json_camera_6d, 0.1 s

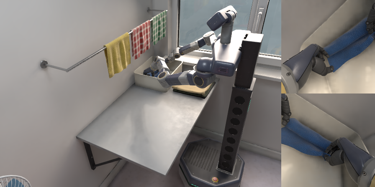R 180 -209 2099, -15 86 49, -84 -37 39, 3, tips 17 40 122, 21 59 125, 4 59 124, -13 55 122, -28 57 109. L 76 -129 1956, 6 81 58, 82 29 -50, 20, tips 15 -22 124, 16 -72 125, 6 -43 74, -10 -40 66, -22 -39 60. Base. Camera 1808, -7 -83 -56
{"right": {"position": [0.180, -0.209, 2.099], "rotation": [-0.515, 0.356, -0.780, -0.843, -0.373, 0.387], "gripper": 0.003, "thumb": [0.017, 0.040, 0.122], "index": [0.021, 0.059, 0.125], "middle": [0.004, 0.059, 0.124], "ring": [-0.013, 0.055, 0.122], "little": [-0.028, 0.057, 0.109]}, "left": {"position": [0.076, -0.129, 1.956], "rotation": [0.574, -0.504, 0.645, 0.816, 0.294, -0.497], "gripper": 0.020, "thumb": [0.015, -0.022, 0.124], "index": [0.016, -0.072, 0.125], "middle": [0.006, -0.043, 0.074], "ring": [-0.010, -0.040, 0.066], "little": [-0.022, -0.039, 0.060]}, "base": [0.000, 0.000, 0.000]}

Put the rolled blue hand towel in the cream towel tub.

{"right": {"position": [0.180, -0.211, 2.100], "rotation": [-0.513, 0.355, -0.781, -0.843, -0.379, 0.382], "gripper": 0.000, "thumb": [0.017, 0.048, 0.119], "index": [0.021, 0.052, 0.123], "middle": [0.004, 0.057, 0.124], "ring": [-0.013, 0.055, 0.122], "little": [-0.028, 0.057, 0.109]}, "left": {"position": [0.076, -0.125, 1.959], "rotation": [0.574, -0.506, 0.644, 0.816, 0.293, -0.498], "gripper": 0.021, "thumb": [0.015, -0.022, 0.124], "index": [0.015, -0.072, 0.125], "middle": [0.006, -0.043, 0.075], "ring": [-0.010, -0.040, 0.067], "little": [-0.021, -0.039, 0.060]}, "base": [0.000, 0.000, 0.000]}
